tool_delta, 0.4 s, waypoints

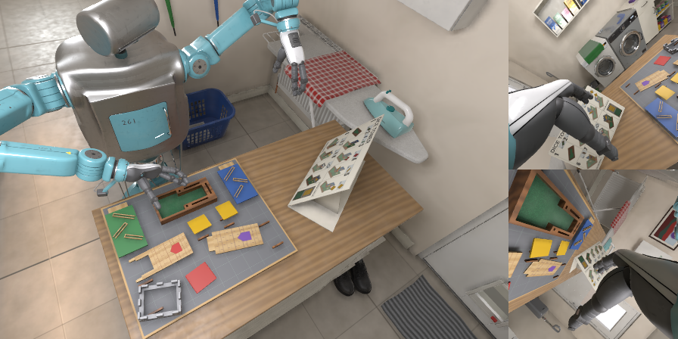R -156 738 449, 79 31 -53, 49 20 85, 96, tips 15 -12 123, 21 106 124, 4 106 125. L 160 519 744, 0 100 0, -51 0 86, 96, tips 15 12 123, 21 -106 124, 4 -106 125. Base. Camera 1814, 10 79 60, 99 -12 0

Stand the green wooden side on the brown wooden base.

R576451499532538545500t500500500i500500500 L500500500 B500500500
